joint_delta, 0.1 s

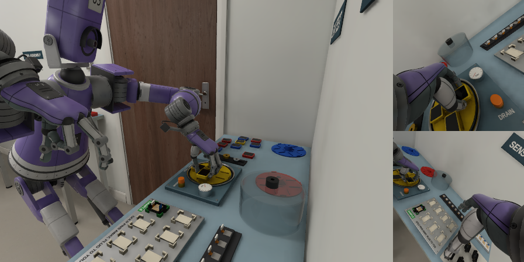R joints 97 65 -28 128 83 -97 33, 447 -230 1033, -1 0 -100, 94 35 0, 96, tips 15 -12 123, 24 105 124, 6 106 125, -10 40 67. L joints 108 49 -82 122 44 -81 74, 525 130 846, 0 0 -100, -100 0 0, 33, tips 15 -22 124, 24 -70 125, 6 -70 125, -10 -43 55. Torso joints 326. Base. Camera 802 -421 1193, -46 83 -31, 88 48 -2

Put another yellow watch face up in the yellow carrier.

Rt500500500i499500500m500500500r500500500 L492500496498490509497486t502486497i499507498m500507498r500501501
